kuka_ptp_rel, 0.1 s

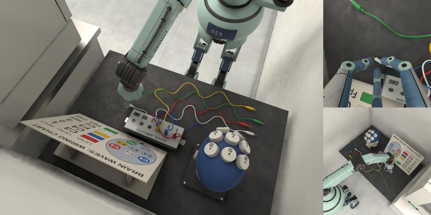R joints 17 56 64 -14 55 -78, 577 -249 66, -8 -22 -97, 35 91 -23, 22, tips 0 -19 147, 17 10 147, -16 10 147. Torso joints 287. Base. Camera 897 37 839, -39 -17 -91, -39 92 -1

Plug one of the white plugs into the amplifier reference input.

GRIP(27.5)
SET_thumb({thumb_x 0.0, thumb_y -15.4, thumb_z -0.1})
